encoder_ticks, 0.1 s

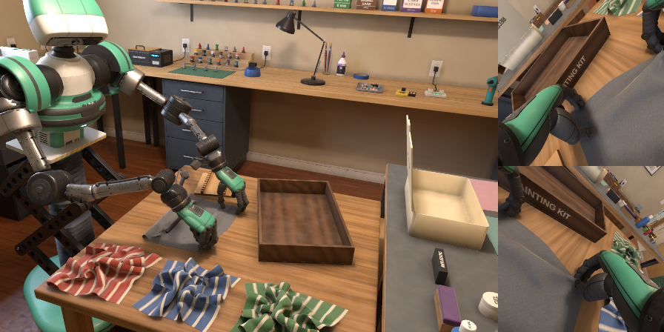R joints 38 14 -18 80 16 -67 10, 637 -180 753, 1 0 -100, 99 11 1, 0, tips 16 44 122, 23 56 124, 5 54 123, -10 42 56, -22 42 51. L joints 65 18 -68 71 32 -62 48, 634 33 756, -4 0 -100, -99 11 4, 42, tips 15 -20 124, 23 -77 125, 7 -77 125, -10 -41 65, -21 -39 59. Torso joints 216. Base. Camera 1040 -1003 1425, -29 86 -42, 94 34 4
2482,2208,1840,2957,2225,1286,2158,0,16,44,122,23,56,124,5,54,123,-10,42,56,-22,42,51,2790,2249,1271,2852,2410,1338,2591,42,15,-20,124,23,-77,125,7,-77,125,-10,-41,65,-21,-39,59,216,0,0,2048

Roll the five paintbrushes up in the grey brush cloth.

2483,2207,1839,2953,2225,1286,2157,0,17,57,116,22,48,121,5,48,120,-11,43,56,-21,42,51,2791,2246,1271,2846,2412,1339,2589,39,15,-20,124,24,-74,125,6,-74,126,-10,-40,66,-20,-39,59,216,0,0,2048
